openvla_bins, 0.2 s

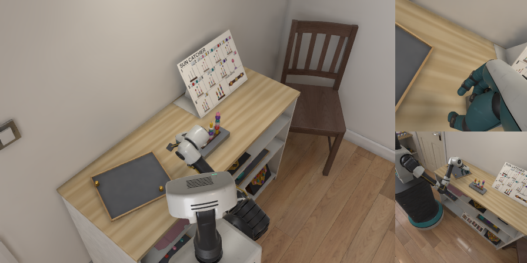R -62 92 1510, -1 69 72, -44 -65 62, 17, tips 15 24 124, 15 69 125, 6 44 74, -10 40 66, -21 39 59. Base. Camera 2063, 0 -70 -72

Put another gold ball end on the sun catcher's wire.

114 147 122 127 117 117 32 128 132 127 129 123 127 129 128 127 128 128 127 128 128 127 128 128 128
